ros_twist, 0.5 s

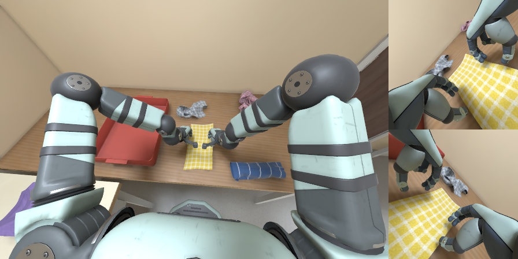R 468 -52 53, -2 12 -99, 99 15 0, 34, tips 12 16 104, 20 62 105, 5 63 105, -8 34 56. L 468 67 55, -1 -12 -99, -99 11 -1, 34, tips 12 -16 104, 20 -63 105, 6 -62 105, -8 -34 55. Base. Head 5 55. Camera 127 7 639, 57 5 -82, 9 -100 0

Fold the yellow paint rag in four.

right_twist: {linear: {x: 0.002, y: -0.003, z: -0.001}, angular: {x: 0.00, y: 0.00, z: 0.00}}
right_gripper: {position: 0.034}
right_thumb: {thumb_x: 0.000, thumb_y: 0.000, thumb_z: 0.000}
right_index: {index_x: 0.000, index_y: 0.000, index_z: 0.000}
right_middle: {middle_x: 0.000, middle_y: 0.000, middle_z: 0.000}
right_ring: {ring_x: 0.000, ring_y: 0.000, ring_z: 0.000}
left_twist: {linear: {x: 0.002, y: -0.004, z: 0.000}, angular: {x: 0.00, y: 0.00, z: 0.00}}
left_gripper: {position: 0.034}
left_thumb: {thumb_x: 0.000, thumb_y: 0.000, thumb_z: 0.000}
left_index: {index_x: 0.000, index_y: 0.000, index_z: 0.000}
left_middle: {middle_x: 0.000, middle_y: 0.000, middle_z: 0.000}
left_ring: {ring_x: 0.000, ring_y: 0.000, ring_z: 0.000}
cmd_vel: {linear: {x: 0.000, y: 0.000}, angular: {z: 0.000}}
head: {pan: 0.00, tilt: 0.00}
